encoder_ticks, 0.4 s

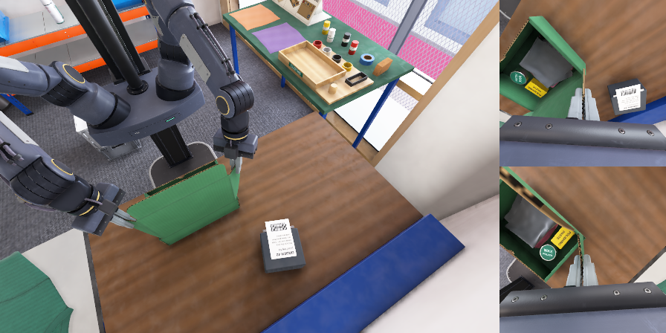R joints 3 40 12 83 -23 52 -29, 578 -161 213, 17 18 -97, 72 -69 0, 2. L joints -31 46 -44 82 26 52 -63, 578 162 214, 17 -18 -97, 72 69 0, 2. Torso joints 574. Base. Camera 904 49 784, -47 23 -86, 50 87 -4
2084,2498,2183,2988,1786,2634,1714,2,1696,2575,1548,2986,2349,2645,1333,2,574,0,0,2048

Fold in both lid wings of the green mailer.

1966,2468,2081,3064,1751,2561,2082,0,1567,2593,1449,3068,2380,2565,1628,0,573,0,0,2048
